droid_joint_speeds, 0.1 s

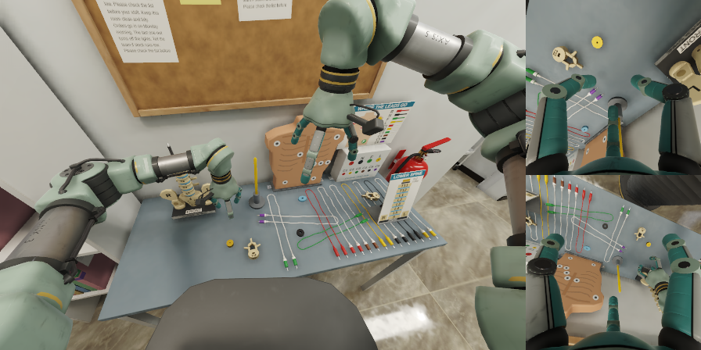R joints 110 32 -78 105 -118 135 118, 432 -134 1220, 0 0 -100, 0 100 0, 142, tips 0 -82 147, 71 41 147, -71 41 147. L joints 78 29 -87 99 -135 108 114, 496 118 940, 0 0 -100, 20 98 0, 58, tips 0 37 147, 32 -18 147, -32 -19 146. Torso joints 430. Base. Camera 110 -1 1470, 72 -1 -69, -2 -100 0

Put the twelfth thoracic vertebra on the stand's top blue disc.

[0.00, 0.00, 0.00, 0.00, 0.00, 0.00, 0.00, 0.00, 0.000, 0.000, 0.000, 0.000, 0.000, 0.000, 0.000, 0.000, 0.000, -0.34, -0.24, -0.15, 0.33, -0.37, -0.06, 0.52, 0.59, 0.000, 0.000, 0.000, 0.000, 0.000, 0.000, 0.000, 0.000, 0.000, 0.000, 0.000, 0.000, 0.00]
